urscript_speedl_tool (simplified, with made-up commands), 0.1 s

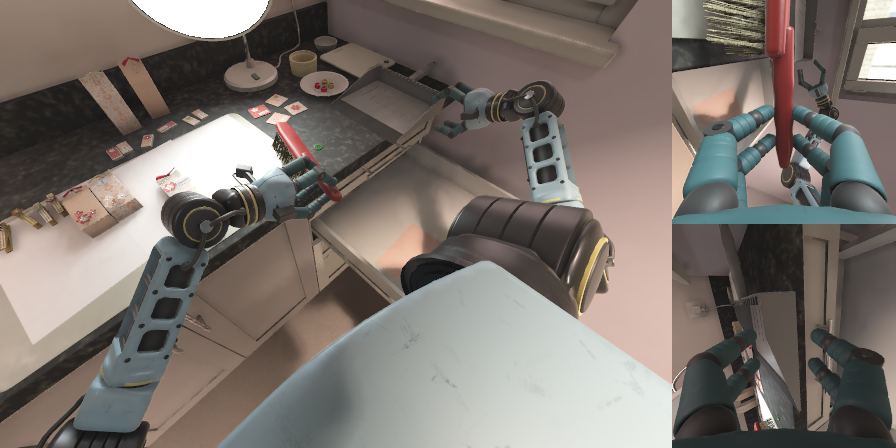R 279 389 627, -50 50 71, 29 86 -41, 55, tips 19 -36 131, 19 36 131, -19 36 131, -19 -36 131. L -25 348 331, 72 34 60, 26 -94 21, 15, tips 18 14 130, 19 -17 131, -19 -16 130, -19 16 130. Camera 1340, 0 82 57, 100 0 0

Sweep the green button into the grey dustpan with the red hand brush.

right: speedl(in_tool([0.004, 0.017, 0.143, 0.00, 0.00, 0.00]), a=5)
right: rq_move(128)
right: set_thumb([0.000, 0.000, 0.000])
right: set_index([0.000, 0.000, 0.000])
right: set_middle([0.000, 0.000, 0.000])
right: set_ring([0.000, 0.000, 0.000])
left: speedl(in_tool([0.000, 0.000, 0.000, 0.00, 0.00, 0.00]), a=5)
left: rq_move(254)
left: set_thumb([0.000, 0.000, 0.000])
left: set_index([0.000, 0.000, 0.000])
left: set_middle([0.000, 0.000, 0.000])
left: set_ring([0.000, 0.000, 0.000])
